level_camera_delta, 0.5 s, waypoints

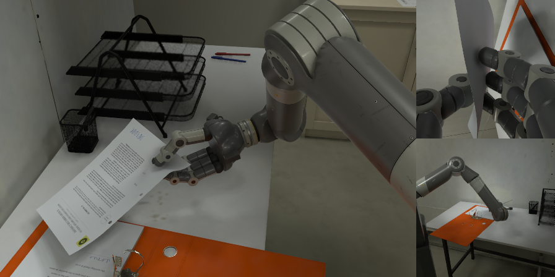R -100 594 762, -94 23 -27, 22 97 6, 0, tips 0 -13 177, 30 0 177, 0 9 180, -30 1 178. Camera 752, -1 57 82, 100 1 0

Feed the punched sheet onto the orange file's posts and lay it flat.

R441511464500467500500t500507498i500500500m500493497r500500500
